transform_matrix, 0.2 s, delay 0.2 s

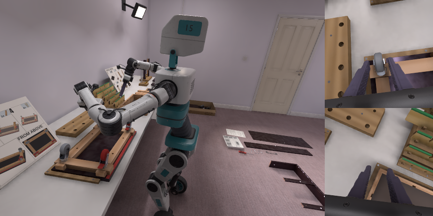R 485 -57 169, 31 15 -94, 43 -90 0, 40. L 456 248 107, 9 -51 -86, -98 -18 0, 46. Base. Camera -173 984 569, 26 -88 -39, -95 -31 6
right matrix: 0.846 0.434 0.311 0.485 0.407 -0.901 0.151 -0.057 0.345 -0.002 -0.938 0.169; gripper: 0.040
left matrix: 0.151 -0.984 0.095 0.456 -0.844 -0.178 -0.506 0.248 0.514 -0.003 -0.858 0.107; gripper: 0.046
base: 0.000 0.000 0.000

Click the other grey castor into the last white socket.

right matrix: 0.845 0.434 0.311 0.485 0.407 -0.901 0.151 -0.057 0.346 -0.001 -0.938 0.169
left matrix: 0.207 -0.971 0.116 0.452 -0.845 -0.237 -0.479 0.252 0.493 0.001 -0.870 0.156; gripper: 0.058
